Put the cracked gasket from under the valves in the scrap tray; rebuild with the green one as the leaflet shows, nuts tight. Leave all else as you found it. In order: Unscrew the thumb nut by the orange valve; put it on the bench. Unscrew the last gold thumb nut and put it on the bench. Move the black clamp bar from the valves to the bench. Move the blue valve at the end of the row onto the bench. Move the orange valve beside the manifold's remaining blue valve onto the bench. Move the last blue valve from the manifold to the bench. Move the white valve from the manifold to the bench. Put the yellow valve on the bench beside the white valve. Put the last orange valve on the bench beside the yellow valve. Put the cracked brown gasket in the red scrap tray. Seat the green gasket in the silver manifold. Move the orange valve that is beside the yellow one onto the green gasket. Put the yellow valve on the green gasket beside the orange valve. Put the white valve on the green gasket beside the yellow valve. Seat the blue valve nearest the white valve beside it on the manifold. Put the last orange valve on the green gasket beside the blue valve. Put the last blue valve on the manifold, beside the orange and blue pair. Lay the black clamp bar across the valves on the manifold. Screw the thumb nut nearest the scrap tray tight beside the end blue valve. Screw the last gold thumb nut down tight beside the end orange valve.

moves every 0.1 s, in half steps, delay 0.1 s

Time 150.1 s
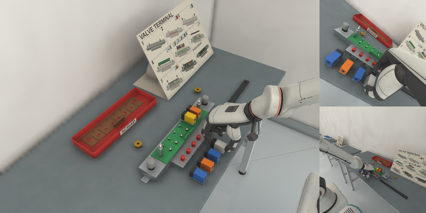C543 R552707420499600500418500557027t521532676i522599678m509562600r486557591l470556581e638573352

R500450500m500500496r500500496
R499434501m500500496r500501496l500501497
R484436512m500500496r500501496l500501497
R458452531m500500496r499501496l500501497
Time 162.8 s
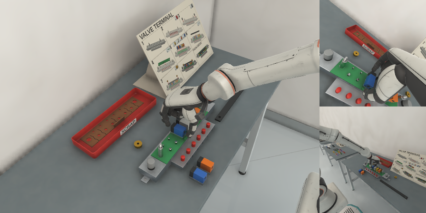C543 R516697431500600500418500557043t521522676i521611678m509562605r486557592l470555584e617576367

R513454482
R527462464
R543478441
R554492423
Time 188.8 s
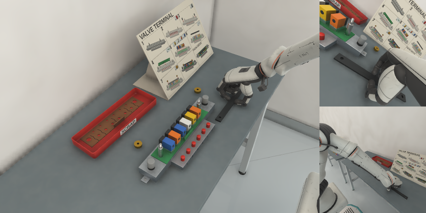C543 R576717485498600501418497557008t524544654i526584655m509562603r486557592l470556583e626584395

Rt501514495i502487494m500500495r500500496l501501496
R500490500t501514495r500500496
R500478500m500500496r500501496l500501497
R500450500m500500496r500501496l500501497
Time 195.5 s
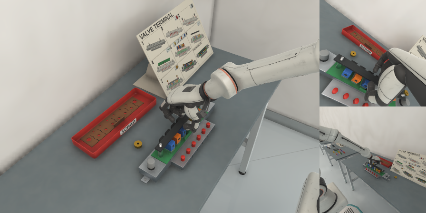C543 R517697433497600500419498559020t524538655i524595657m509561602r486558587l469555580e618576367

R501480501r500500503l501500502
R501462499
R501450499r500500501l501500501
R501454499
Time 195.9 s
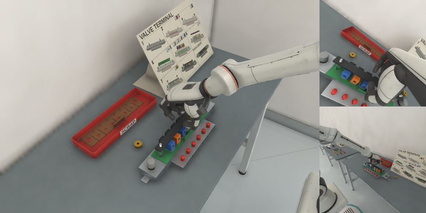C543 R517693434497600500419497559020t524538655i524596657m509562605r486557593l470556584e620575366

R503472500
hold
hold
R500500500
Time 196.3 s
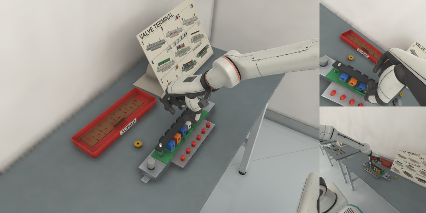C543 R518687434497600501419497559020t524538655i524596657m509562605r486557594l470556585e623575364

hold
Rt501497505i499506507m499500506
Rt500483517i501522519m498503529
Rt501464522i501541520m498532559
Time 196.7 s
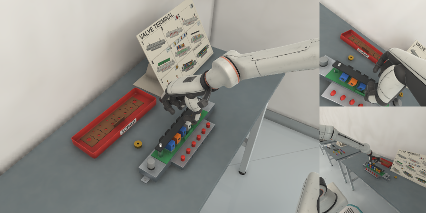C543 R517687434497600500419498559021t524537656i524597659m509562606r486557594l470556585e622575364

Rt500457515i508539512m499576563
Rt498464503i508527501m502573540
Rt497481498i507509499m502546512
Ri504505499m502523500
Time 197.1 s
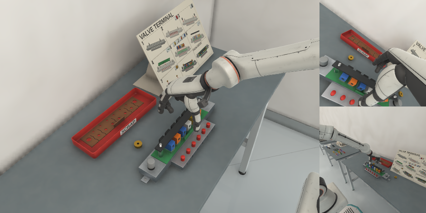C543 R517687434497600500419498559122t524492677i530643678m507627678r486557594l470556585e622575364

hold
hold
Rt500503501i500495501m500496500
Rt500508501i500489501m500489500
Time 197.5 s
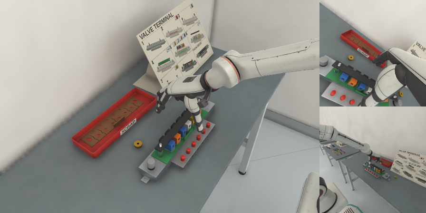C543 R517687434497600500419498559136t521484675i534649677m509649678r486557594l470556585e622575364

Rt500511501i500487500m500488500
Rt500512501i500489500m500488500
Rt500512500i500489500m500488500
Rt500511500i500488500m500488500
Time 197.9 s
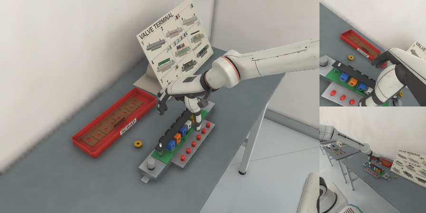C543 R517687434497600500419498559118t522496677i534634678m509636678r486557594l470556585e622575364

Rt500511500i500489500m500488500
Rt500511500i500489500m500488500
Rt500511500i500488500m500488500
Rt500510500i500488500m500488500
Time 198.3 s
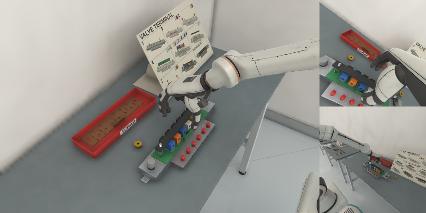C543 R517687434497600500419498559089t521510677i534620678m509620678r486557594l470556585e622575364

Rt500510500i500488500m500488500
Rt500510500i500488500m500488500
Rt500510500i500495500m500490500
Rt500510500i500494500m500495500
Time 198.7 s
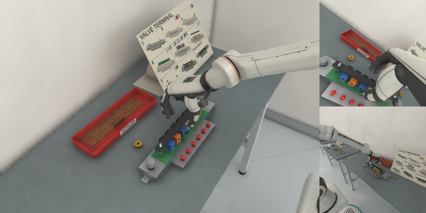C543 R517687434497600500419498559060t521523677i534604678m509605678r486557594l470556585e622575364

Rt500499500i500498500m500499500
Rt500505499i499493499m500496499r500501498l500500498
Rt500502500i500499500m500499500r500501500l500499500
Rt500505500
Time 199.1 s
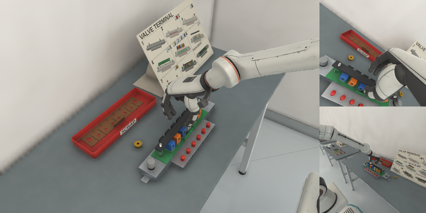C543 R517687434497600500419498559049t521528677i534598678m509599678r486557594l470556584e622575364

Rt500503500i501500500m500499500r500500501l500500501
Rt501512498i499495499m500494499r500500497l501501497
R497498500t500502500i500501500m500501500r500499500l501501500
R480498502m500502500r500500501
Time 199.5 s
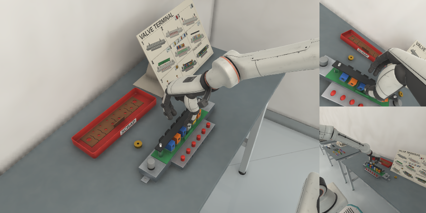C543 R517687434497600500419498559039t522536676i534596678m509596677r486557593l470555584e622575364

R459498505m500504501r500500502l500500502
R429498508500498500500i500501500
R409498508
R397500500501498499500
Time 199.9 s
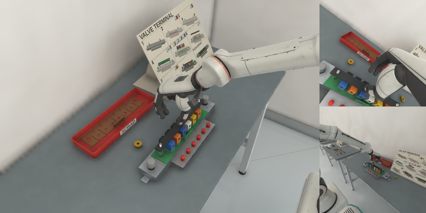C543 R508687435498600500419498558042t522535677i534598678m509598678r486557594l470556585e616577368

R399500487
R415504467500500500500
R434514452
R458546457501498501500
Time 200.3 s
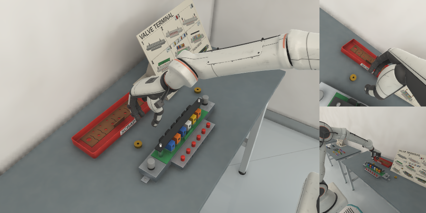C543 R487688432500600500418500558042t522535677i534598678m509599678r486557594l470556585e601582373

R477576472
R492578486
R499554496
R503524500
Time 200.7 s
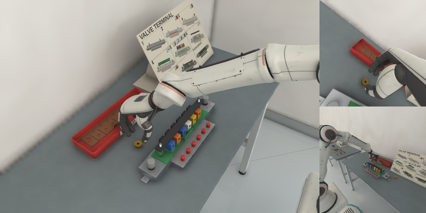C543 R480701425501600500418501557042t522535677i534598678m509599678r486557594l470556585e593587373

R504508499
hold
R503498500
R501500501
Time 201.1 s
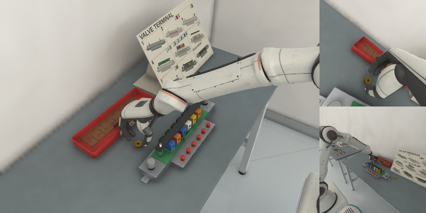C543 R480705425500600500418500557042t522535677i534598678m509599678r486557594l470556585e592587374

R503512503
R503524503500498500500
R503528500
R503524500
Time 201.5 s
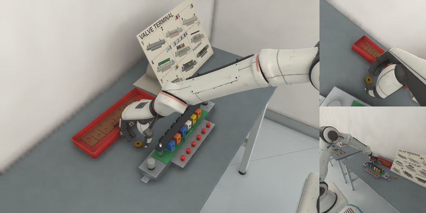C543 R480708425500600500418500557042t522535677i534598678m509599678r486557594l470556585e591588375

R503512500
R503502500
hold
hold
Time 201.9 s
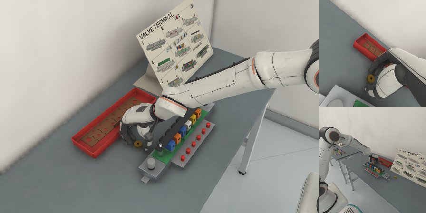C543 R481711425500600500417500556042t522535677i534598678m509599678r486557594l470556585e589589375

Rt500503500i500498500m500497500
Rt500505500i500496500m500495500
Rt500505500i500496500m500495500
Rt500505500i500495500m500495500
Rt500504500i500495500m500495500
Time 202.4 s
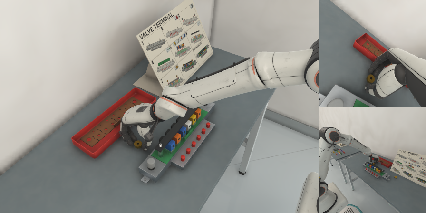C543 R481711425500600500417500556034t522539677i534595678m509594678r486557594l470556585e589589375

Rt500504500i500495500m500495500
Rt500504500i500495500m500494500
Rt500504500i500495500m500494500
Rt500501500i500495500m500499500
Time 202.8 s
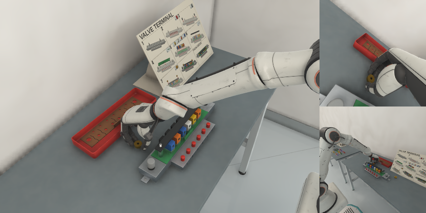C543 R481711425500600500417500556025t522543677i534589678m509588678r486557594l470556585e589589375

Rt500504499i500499500m500498499r500500499
Rt500509498i499498499m500497498r500500497l501500497
Rt501514496i499496498m500494497r500500496l501500496
R503496500i499495498r500500496
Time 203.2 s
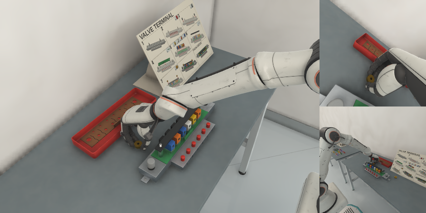C543 R481711425500600500417500556023t522543677i534587678m509587678r486557593l470556584e589589375

R501478501t501514496i499493498m499493497r500500496l501501496
R501454501500498500500t500512497r500500496
R501436501500488500500r500500496l501501497
R503432500500480500500m500493498r500501496l500501497
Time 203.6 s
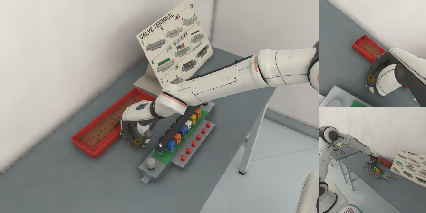C543 R481707426500600500417500556021t522545676i534588678m508586678r486557588l470557579e591588375

R503432500499476501500
R503436497497472500500t501513497r500501496l500501497
R507442496499468499500
R510448493499466499500r499501497l500501497
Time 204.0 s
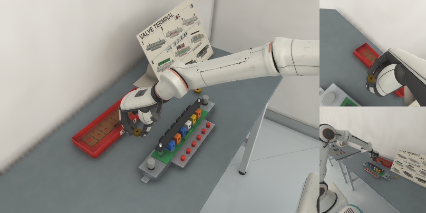C543 R481693425500600500409500541021t522545677i534587678m509586678r486558584l470558576e597585374

R515460489497462500500
R520468487497456500500r499502498l500501498
R526480481499452501500
R529488479499448501500
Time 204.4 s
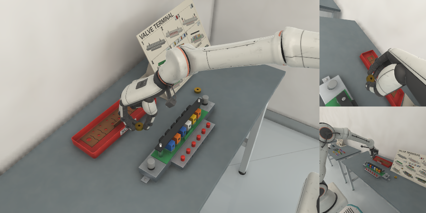C543 R484684423501600500401501513021t522545677i534587678m509586678r486559581l469559573e601583375

R534496474497442500500r500502499
R537498472497436500500
R541500468497432497500
R544500468497430497500
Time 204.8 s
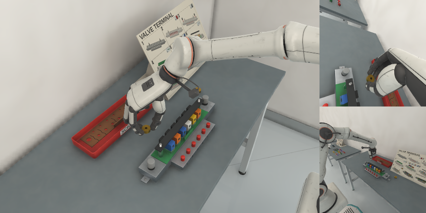C543 R490682418499600501405500470021t522545677i534587678m509586678r486561579l469559572e602583377

R542500466497430497500
R539502469497434497500
R531508477496450496500
R520514487496470496500
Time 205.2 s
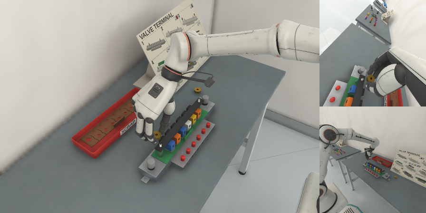C543 R499682411498600502432500427021t522545677i534587678m509586678r486561579l469559572e599586381

R510512493497486497500
R506504497497496497500
hold
hold
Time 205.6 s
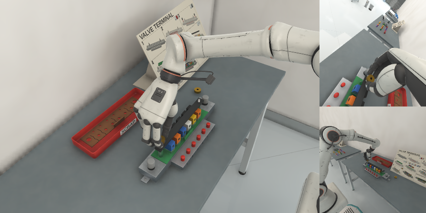C543 R501684409499600500443500418021t522545677i534587678m509586678r486561579l469559572e596588382

R500508497
R499514496
R500516497
R501512499
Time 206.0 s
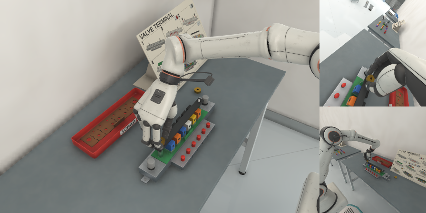C543 R501686408500600500443500418021t522545677i534587678m509586678r486561579l469559572e595588383

R503508500
hold
hold
R503502497500522500500
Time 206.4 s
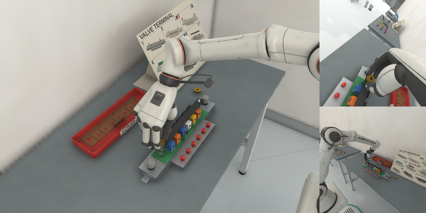C543 R501688408500600500443500418021t522544677i534587678m509585678r486561579l469559572e595589383

R504500499500546500500
R504500499500564500500
R504498499501574501500
R504498499501572501500
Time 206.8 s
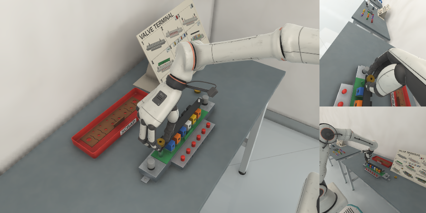C543 R501688408501600499417500444021t521544677i534586678m509585678r486561579l469559572e601584379

R503498497501568501500
R503496497503562503500
R506496497503552503500
R503496497501540501500
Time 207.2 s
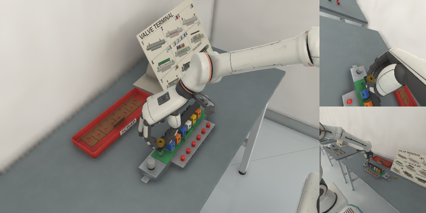C543 R501688408501600499401500489021t521544677i534587678m509586678r486561579l469559572e611578370

R503496497501530501500
R503496497501516501500
hold
hold
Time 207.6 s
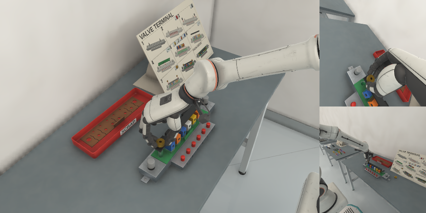C543 R501688408500600499400500508021t521545677i534587678m509586678r486561579l469559572e615577366

Rt502510497i499496499m500495498
Rt501503499i500498499m500498499
Rt500499500i500501500m500501500
Rt500499500i500501500m500501500
Rt500498500i500502500m500502500
Rt500498500i500502500m500502500
Rt500495500i500505500m500507500r500499502l500499502
Ri500505500m500507499
Rt501497500m500505499r500497508l501497507
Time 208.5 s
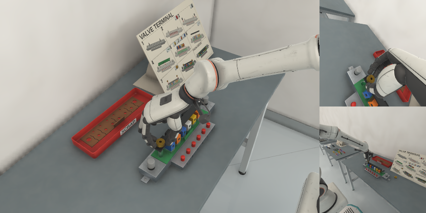C543 R501688408500600499400500507029t520541677i534591678m509591679r486561580l469559572e615577366

Rm500501500r500498505l501498504
R499498499m500499500r500496506l501498508
R481500485r500497505
R460502471l501499505
